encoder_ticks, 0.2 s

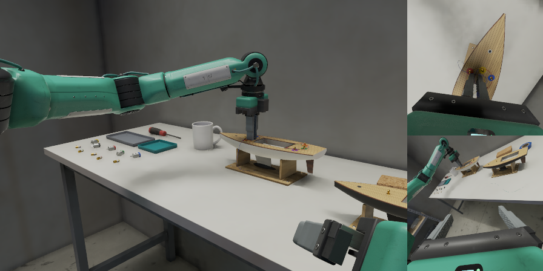R joints 44 21 -21 98 -88 87 -15, 608 -66 975, -2 90 -43, 89 -18 -42, 110. L joints 71 67 -58 70 -104 103 143, 600 637 908, -3 2 -100, 60 80 0, 8. Torso joints 535. Camera 477 -300 1153, -2 97 -25, 100 1 -4
2554,2290,1810,3158,1052,3038,1877,110,2860,2806,1392,2842,870,3218,3670,8,535

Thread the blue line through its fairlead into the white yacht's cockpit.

2554,2290,1810,3158,1052,3038,1877,110,2859,2804,1392,2843,870,3217,3673,9,535
